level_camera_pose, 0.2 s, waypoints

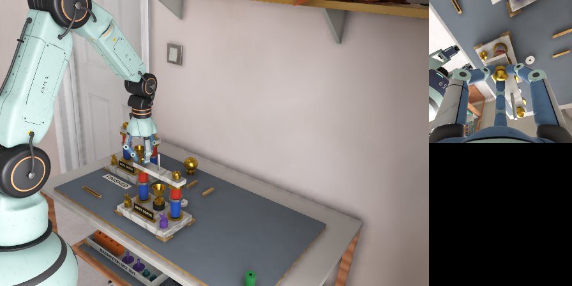R -202 558 1092, 0 100 0, 100 0 0, 21, tips 0 -19 146, 16 9 146, -16 9 145. Base. Camera 754, 3 41 91, 100 -6 0
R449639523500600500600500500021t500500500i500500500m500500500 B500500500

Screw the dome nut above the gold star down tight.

R449639523500600500566500425007t500515493i481488488m518490489
